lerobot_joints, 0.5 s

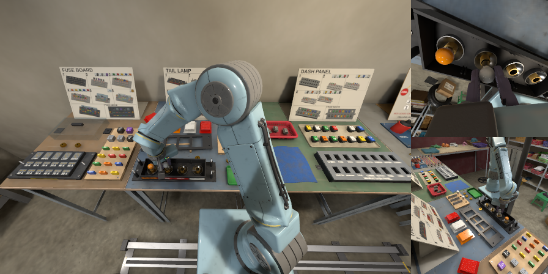R joints -34 31 28 112 -34 49 27, 326 378 65, 0 0 -100, 57 -82 0, 24. Torso joints 471. Base. Camera 18 186 615, 66 1 -76, 2 -100 0
{"j1.pos": -34.0, "j2.pos": 30.9, "j3.pos": 27.9, "j4.pos": 111.9, "j5.pos": -33.8, "j6.pos": 49.4, "j7.pos": 26.7, "grip.pos": 34, "t1.pos": 470.8, "forward.pos": 0.0, "left.pos": 0.0, "turn_left.pos": 0.0}

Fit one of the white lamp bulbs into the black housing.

{"j1.pos": -37.9, "j2.pos": 32.1, "j3.pos": 22.4, "j4.pos": 111.9, "j5.pos": -30.3, "j6.pos": 46.3, "j7.pos": 42.0, "grip.pos": 20, "t1.pos": 470.7, "forward.pos": 0.0, "left.pos": 0.0, "turn_left.pos": 0.0}
